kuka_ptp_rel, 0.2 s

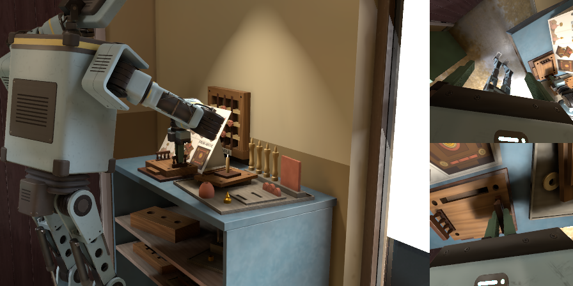R joints 62 38 -70 109 61 -95 85, 399 -169 77, 1 0 -100, -35 -94 0, 10. L joints 127 62 -85 118 116 -108 88, 334 294 421, 0 0 -100, 46 -89 0, 110. Torso joints 511. Base. Camera -1262 -1600 610, 78 59 -21, 60 -80 0

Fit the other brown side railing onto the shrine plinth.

R: PTP_REL {A1 -0.32, A2 -0.05, A3 -0.17, A4 -0.22, A5 -0.40, A6 0.38, A7 -0.10}
R: GRIP(0.1)
L: PTP_REL {A1 0.06, A2 0.04, A3 0.04, A4 0.07, A5 0.05, A6 -0.02, A7 0.05}
